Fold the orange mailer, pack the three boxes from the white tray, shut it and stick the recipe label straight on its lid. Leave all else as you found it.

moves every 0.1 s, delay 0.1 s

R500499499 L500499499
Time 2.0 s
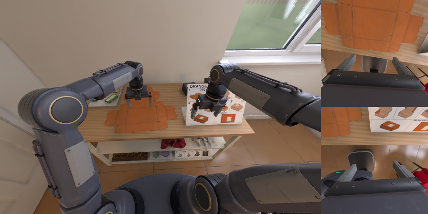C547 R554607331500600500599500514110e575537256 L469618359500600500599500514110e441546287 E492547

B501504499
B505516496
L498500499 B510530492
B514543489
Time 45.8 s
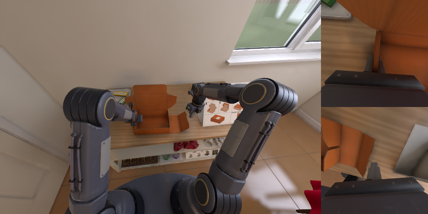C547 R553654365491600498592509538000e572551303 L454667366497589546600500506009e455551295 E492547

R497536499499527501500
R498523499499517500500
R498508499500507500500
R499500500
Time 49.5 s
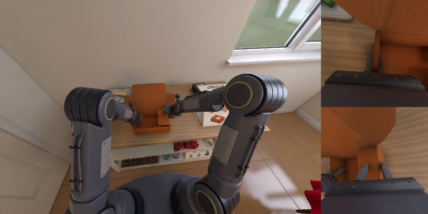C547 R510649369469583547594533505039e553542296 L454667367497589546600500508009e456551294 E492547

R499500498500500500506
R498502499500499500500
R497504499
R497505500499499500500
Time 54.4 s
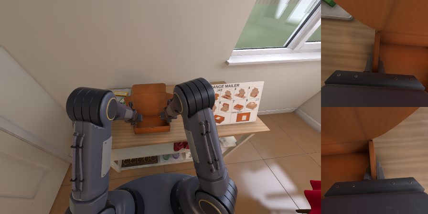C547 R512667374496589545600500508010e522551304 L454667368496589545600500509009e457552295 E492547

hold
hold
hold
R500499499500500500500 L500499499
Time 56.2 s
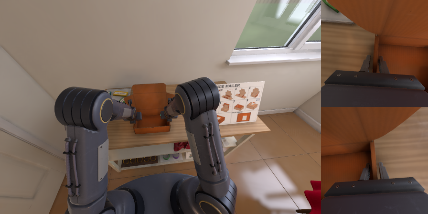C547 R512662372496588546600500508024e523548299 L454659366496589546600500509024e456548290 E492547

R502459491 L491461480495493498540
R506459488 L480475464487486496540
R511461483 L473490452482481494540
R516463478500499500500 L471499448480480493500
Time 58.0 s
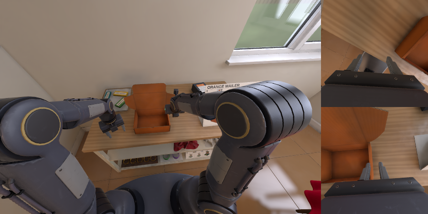C547 R518636361495588547600500509024e538535275 L435645329499600499584501554072e442537269 E492547

R500497499 L500497499
R500490499e500492501 L500491499e502492500
R500482499e500483501 L500482499e502483501
R500476500e500478501 L501476500e501478500
R500474499e501478499 L500474499e499478498
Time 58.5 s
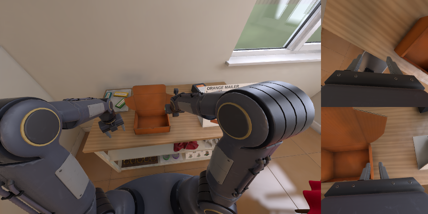C547 R518636361495588547600500509024e538535275 L435645328500600499584501554072e443536268 E492547

R500475499e501479499 L500475499e499478498
R501481499e499480502 L500481499e501480502
R501488500e497484504 L501489499e502484505
R500496499
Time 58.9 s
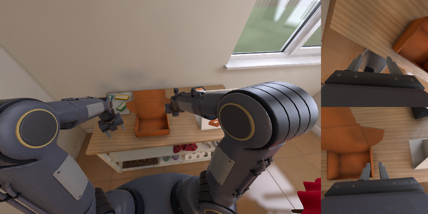C547 R518635362495588547600500509024e539535275 L435644329499600500584501554072e442536268 E492547

L500499499
hold
hold
hold
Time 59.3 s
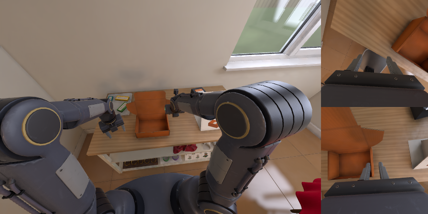C547 R518636361495588547600500509024e538535275 L435645328499600499584501554072e443537269 E492547

B500501498
B500503492
B499506482
B499510473
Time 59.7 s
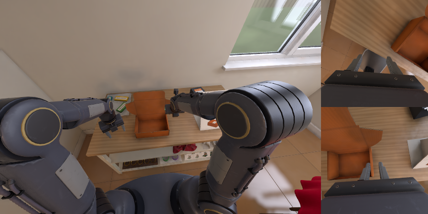C547 R518636361495588547600500509024e538535276 L435645328499600499584501554072e443537268 E492547

B499514464
B499517454
B498519447
B498522439
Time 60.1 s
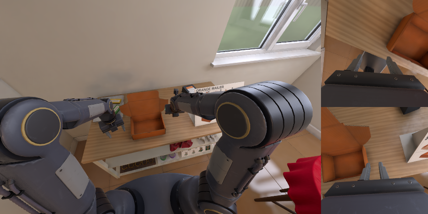C547 R518636361495588547600500509024e538535276 L435645328499600499584501554072e443537268 E492547

B499524434
B499526427
B498527425
B498529421
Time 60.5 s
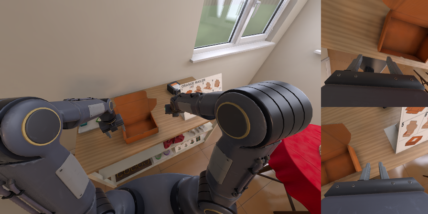C547 R518636361495588547600500509024e538535277 L435645328499600499584501554072e443537267 E492547

B499530419
B499529419
B499529420
B498529420
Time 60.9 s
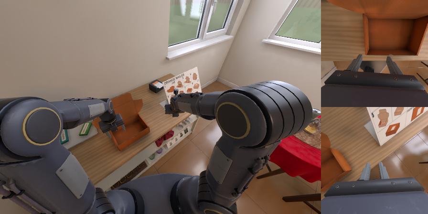C547 R518636362495588547600500509024e538535277 L435645329499600499584501554072e443537267 E492547

B498528424
B499526427
B499525430
B498523437
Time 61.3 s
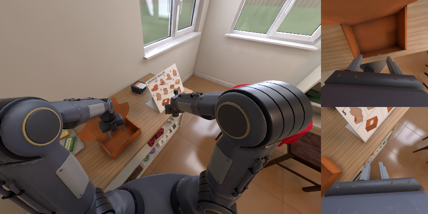C547 R518636362495588547600500509024e538535277 L435645329499600499584501554072e443537268 E492547

B498520446
B499518451
B499514460
B499511469
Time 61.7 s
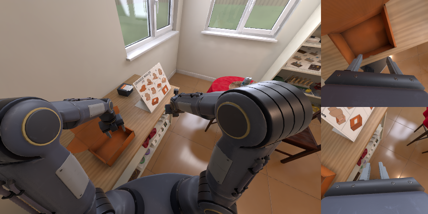C547 R518636362495588547600500509024e538535276 L435645329499600499584501554072e443537268 E492547

B499508478
B500505488
hold
hold
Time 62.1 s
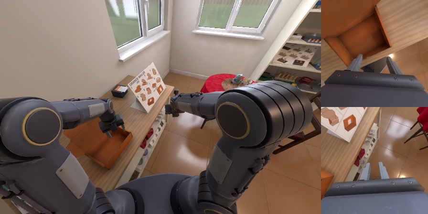C547 R518636362495588547600500509024e538535275 L435645329499600499584501554072e443537269 E492547

hold
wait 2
E506501
E525503
E555506
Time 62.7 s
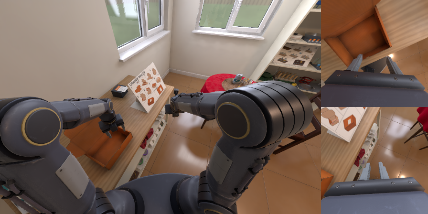C547 R519636361496588547600500509024e538535275 L435645329499600499584501553072e443537269 E492547

E589509
E618512
E638514
E645514
